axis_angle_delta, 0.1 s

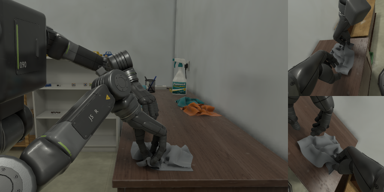R 416 -84 831, 0 0 -100, 96 30 0, 0, tips 16 41 125, 21 54 126, 3 51 126, -13 47 122, -28 49 109. L 393 56 877, -1 0 -100, -74 67 1, 24, tips 15 -27 124, 21 -66 125, 4 -66 125, -12 -67 121, -28 -69 109. Base. Camera 377 -670 1108, 4 98 -18, 100 -4 1

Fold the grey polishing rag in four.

right position: -0.1 -1.0 0.9; rotation: -0.01 0.02 1.00 2.5; thumb: 0.2 2.2 -0.9; index: -0.1 -1.5 -0.6; middle: 0.1 -0.7 -0.4; ring: 0.0 0.0 0.0; little: 0.0 0.1 0.0
left position: 0.0 0.0 0.0; gripper: 2.4; thumb: 0.0 0.0 0.0; index: 0.0 0.0 0.0; middle: 0.0 0.0 0.0; ring: 0.0 0.0 0.0; little: 0.0 0.0 0.0
base: 0.0 0.0 0.0
